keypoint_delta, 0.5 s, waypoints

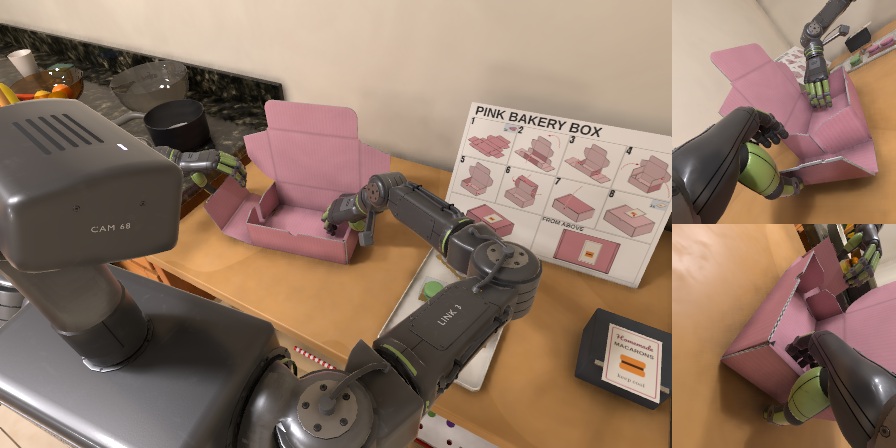R -15 695 687, 11 95 28, -94 1 33, 69, tips 14 4 124, 21 88 126, 4 89 125, -13 90 122, -27 92 108. L -304 620 791, 54 84 3, -84 54 -2, 57, tips 15 -10 125, 21 -82 126, 3 -81 125, -13 -83 122, -27 -84 109. Base. Camera 714, -5 69 72, 100 7 0

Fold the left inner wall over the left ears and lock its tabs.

R497511501511497494502503496t501500500i503504500m500500500r500500500 L596443476489502492486514478t501497499i500500500m500500500r500500500l500500500 B500500500
